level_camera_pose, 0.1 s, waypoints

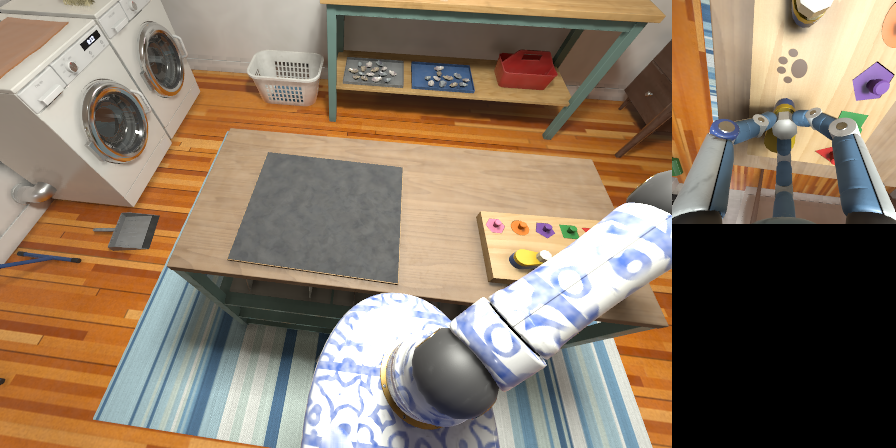R 674 684 310, 0 100 0, 42 0 91, 23, tips 0 -18 146, 18 9 145, -17 10 145. Base. Camera 778, 0 85 52, 100 0 0
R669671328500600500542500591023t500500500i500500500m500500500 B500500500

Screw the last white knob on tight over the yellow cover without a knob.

R669671328500600501589500546008t500515493i479496490m518490489 B500499500
